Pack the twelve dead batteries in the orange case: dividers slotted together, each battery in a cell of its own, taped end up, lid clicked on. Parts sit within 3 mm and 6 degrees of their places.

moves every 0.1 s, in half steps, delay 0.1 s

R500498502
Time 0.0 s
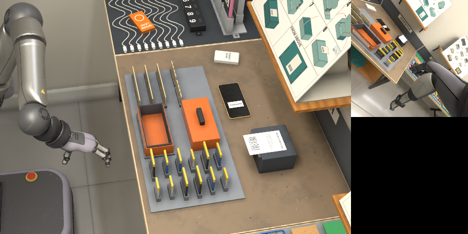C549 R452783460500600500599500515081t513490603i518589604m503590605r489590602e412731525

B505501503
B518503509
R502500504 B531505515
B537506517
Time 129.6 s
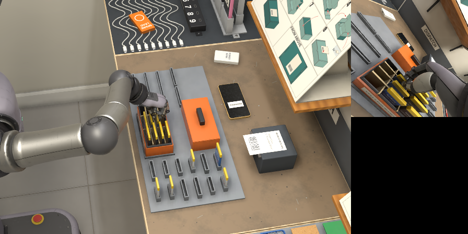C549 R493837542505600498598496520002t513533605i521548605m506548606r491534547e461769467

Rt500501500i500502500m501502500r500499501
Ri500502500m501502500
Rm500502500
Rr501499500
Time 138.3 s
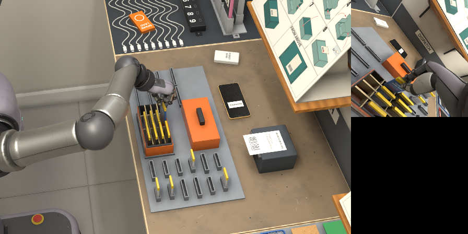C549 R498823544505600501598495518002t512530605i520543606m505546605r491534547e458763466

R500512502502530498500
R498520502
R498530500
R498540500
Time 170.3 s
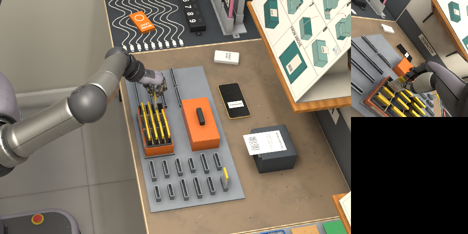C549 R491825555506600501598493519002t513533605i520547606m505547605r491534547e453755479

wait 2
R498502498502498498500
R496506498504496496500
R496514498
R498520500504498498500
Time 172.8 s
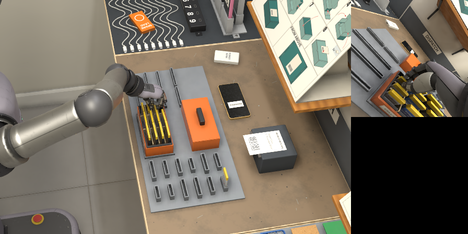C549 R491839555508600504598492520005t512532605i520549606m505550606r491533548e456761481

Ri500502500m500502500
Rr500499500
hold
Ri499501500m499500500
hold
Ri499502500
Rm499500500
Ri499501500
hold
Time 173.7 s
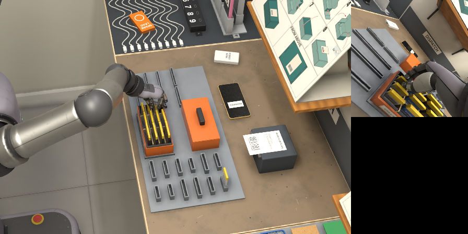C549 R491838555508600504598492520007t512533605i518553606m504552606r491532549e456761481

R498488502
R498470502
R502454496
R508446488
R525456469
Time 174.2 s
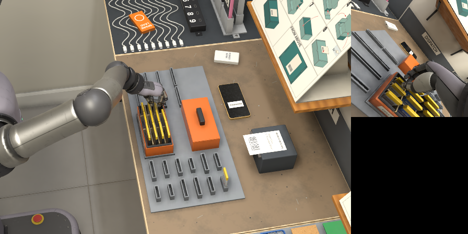C549 R491834554508600504598491520007t512533605i518553606m504552606r491532549e455758480

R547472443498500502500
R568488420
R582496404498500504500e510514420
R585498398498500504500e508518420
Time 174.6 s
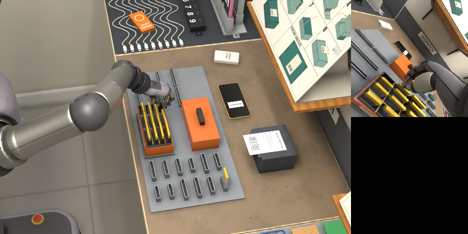C549 R499829545507600503598493520007t512533605i518553606m504552606r491532549e456757469

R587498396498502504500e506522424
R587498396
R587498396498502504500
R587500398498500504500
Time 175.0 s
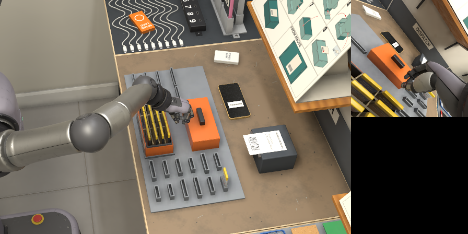C549 R512829530505600503598495520007t512533605i518553606m504552606r491532549e456760460

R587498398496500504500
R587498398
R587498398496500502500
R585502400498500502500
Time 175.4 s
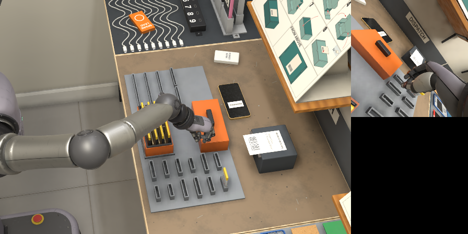C549 R527829513502600501598498520007t512533605i518553606m504552606r491532549e457764452

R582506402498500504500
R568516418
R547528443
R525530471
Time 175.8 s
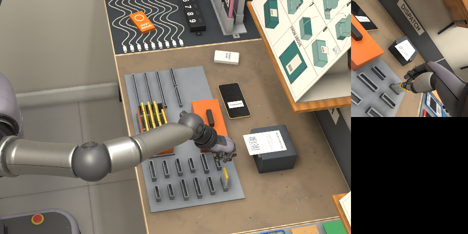C549 R541830496500600500598500520007t512533605i518553606m504552606r491532549e458771448

R510520490
hold
hold
hold
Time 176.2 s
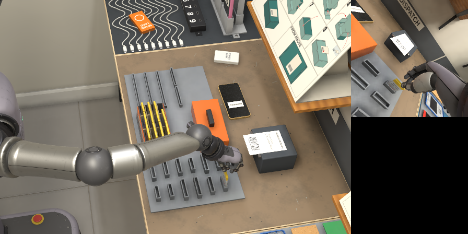C549 R545835492500600500598500520007t512533605i518553606m504552606r491532549e459774449

R498508502t500494499i502498499m501500499r500502507
R498516502
R498526500i502499500m501500500r500502505
R498526500r500501502
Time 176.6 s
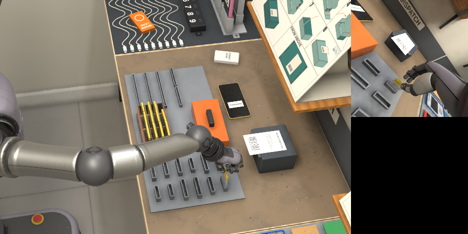C549 R545836492500600500598500520010t512529604i519552605m505552605r491533555e459775449

R498520500
R498508502
hold
hold
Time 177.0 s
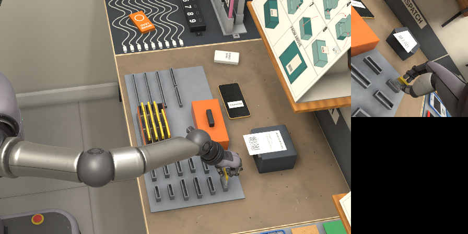C549 R545840492500600500598500520012t512527604i520552606m505552605r491534556e460776449

Rt501503501i500495500m500495500
Rt501504501i500494500
Rt501505500i500494499m500494499
Rt500506500i500493500m500494500
R498494502t500502500m500495500
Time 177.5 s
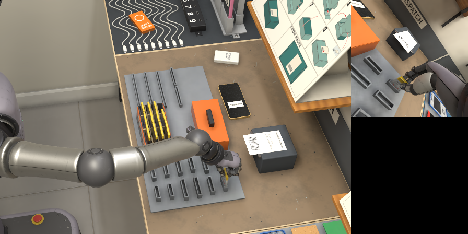C549 R545840492500600500598500520004t513530605i520547605m505547605r491534556e460776449

R498476502t500506498i499498499m500499499r500500499
R498454502t501511496i498497497m500498497r500500498
R496416504t501513495m500498497
R490390510t502514496i499494497m500494498r500500497
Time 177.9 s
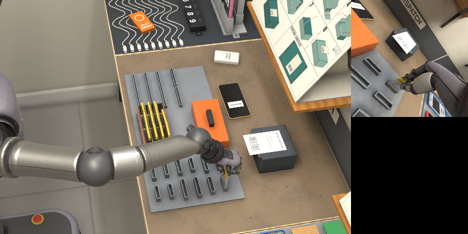C549 R545837492500600500598500520003t512530605i520545606m505546605r491534555e459775449

R471390533t502512497m499493498
R452412561r500500498
R430448588500500498500r500500498
R419476604
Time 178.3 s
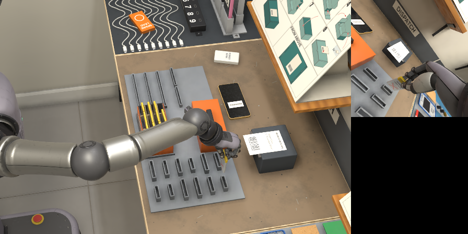C549 R540819498500600500598500520002t513531605i521545606m505546606r491534552e456765449

R413492612500500496500t501512496r500500498
R411498614
R411498614500500496500r500501498
R409500614
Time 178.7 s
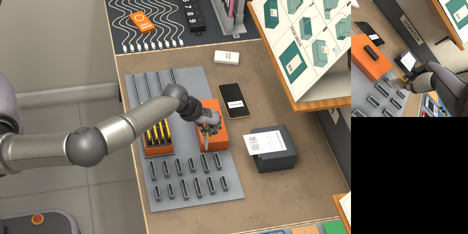C549 R528818514502600500598498520001t513531605i521545606m505546606r491534550e455760453

R409500616
R411498616500500498500r500501498
R411498616502502498500
R411498614502502496500
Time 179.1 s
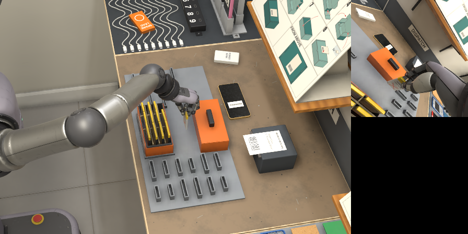C549 R512818535504600500598496519001t512532605i521545606m505546606r491535548e454754467

R415500606
R424500594
R448498567500500498500
R469500539
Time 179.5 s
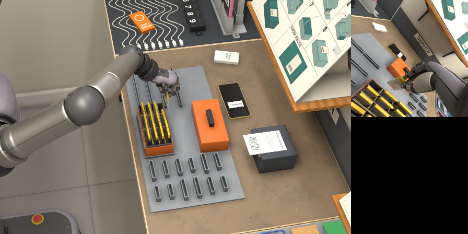C549 R499818551505600501598495519001t512532605i521545606m505546606r491536547e452752477

R486508516
R494520504
R498534500
R500540500
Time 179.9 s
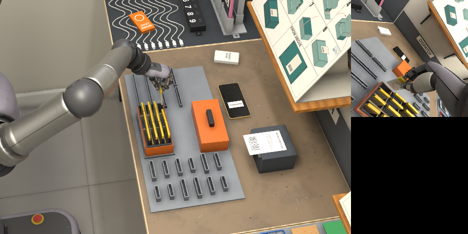C549 R496819556506600501598494519001t512532605i521545606m505546606r491536547e451752481

R500532500
hold
hold
hold
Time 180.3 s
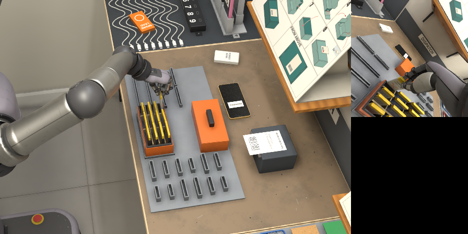C549 R496825556506600501598494519001t512532605i521545606m505546606r491536547e452754482

hold
Rt502510497i498494498m500495498r500499501
hold
hold
Rt501510497r500499500
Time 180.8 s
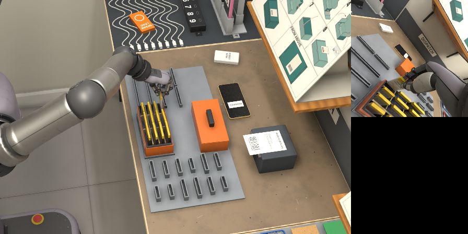C549 R496825556506600501598494519002t513531605i520546606m505546606r491535548e452754482

Rr500499500
hold
hold
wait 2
R498498502494502500500
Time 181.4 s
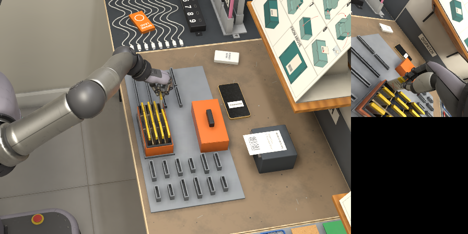C549 R496825556506600501598494519002t513531605i520545606m505546606r491534548e452754482

R498498502488502502500
R498502504
R498506502
R498512500
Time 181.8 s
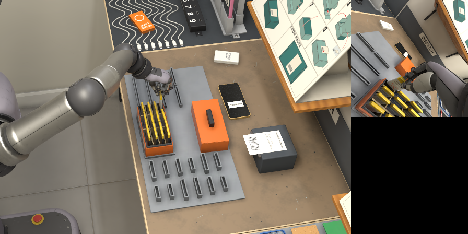C549 R496825556505600496598496518002t513531605i520545606m505546606r491534548e452755484

R498518500
R498530500
R498540502
R498546500
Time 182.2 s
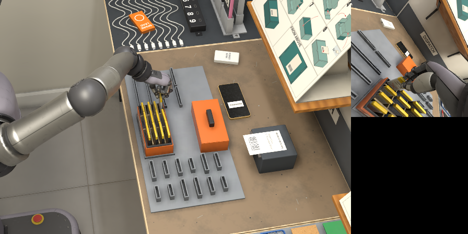C549 R496829556505600496598496518002t513531605i520545606m505546606r491534548e453756486

R498548500
R498540500
R498530500
R498518500
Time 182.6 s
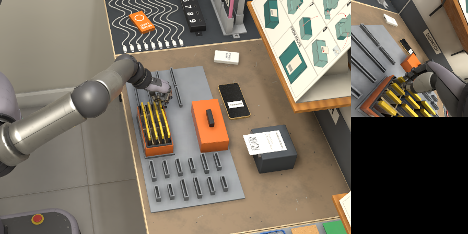C549 R496837556505600496598496518002t513531605i520545606m505546606r491534548e454760487

R498510500
hold
hold
hold
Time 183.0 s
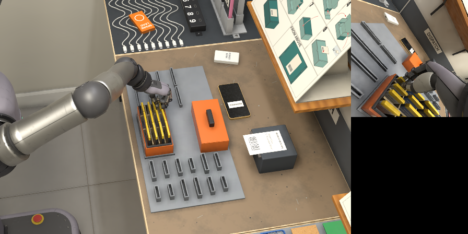C549 R496838556505600496598496518002t513531605i520545606m505546606r491534548e454760488

Rt501500500i500502500m500502500r500499501
Rt501500500
Rt500501500m501502500
Rt500501500i500502500m501502500r500499501
Ri500502500m501502500
